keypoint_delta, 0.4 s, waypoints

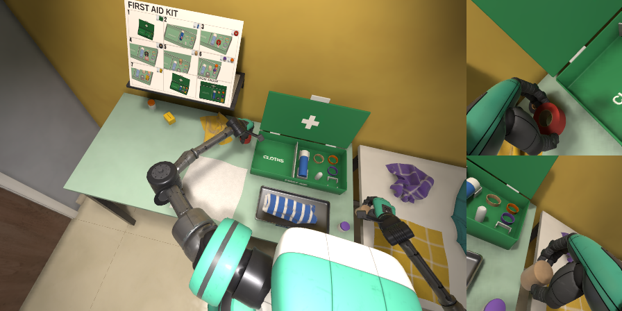R 568 876 254, 4 99 11, 43 -12 90, 33, tips 15 21 124, 24 70 125, 6 69 125, -10 43 56, -22 42 51. L 108 921 615, 1 100 1, -44 1 -90, 46, tips 15 -15 124, 24 -76 126, 7 -77 125, -10 -42 56, -22 -42 51. Base. Camera 1019, 5 87 48, 100 -5 0

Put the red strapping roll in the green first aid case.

R500500500507498513494502487t502520495i499490497m500491497r499500500l501499500 L630470434496500520505501479t501483497i499510499m500509498r500500500l501501501 B500500500
